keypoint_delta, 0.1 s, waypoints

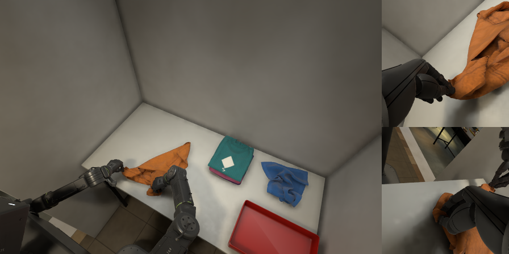R -174 1055 405, -3 100 0, -100 -3 -5, 0, tips 14 38 101, 18 50 104, 3 51 104, -11 49 102, -24 50 92. L -382 996 500, 6 98 16, -33 17 -93, 0, tips 11 -43 103, 20 -36 103, 3 -46 107, -10 -38 102, -23 -40 92. Base. Camera 1069, -1 78 62, 100 1 0

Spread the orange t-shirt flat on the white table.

R500503500494499498503499499t501512495i499491497m500494498r500496500l500498500 L500500500499500496502498504t504481491i497506497m501510495r500499500l500500500 B501500500
